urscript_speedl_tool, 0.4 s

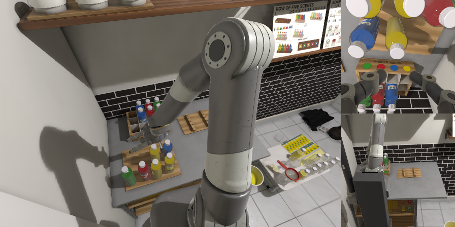R -100 756 458, -21 93 29, -91 -8 -40, 40, tips 0 -33 176, 30 125 157, 0 31 178, -30 124 157. Base. Camera 1028, 0 76 65, 100 0 0

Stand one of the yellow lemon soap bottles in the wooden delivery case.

speedl(in_tool([0.045, -0.002, 0.038, 0.01, -0.03, 0.07]), a=5)
rq_move(187)
set_thumb([0.000, 0.000, 0.000])
set_index([0.000, 0.000, 0.000])
set_middle([0.000, 0.000, 0.000])
set_ring([0.000, 0.000, 0.000])
set_base([0.000, 0.000, 0.000])
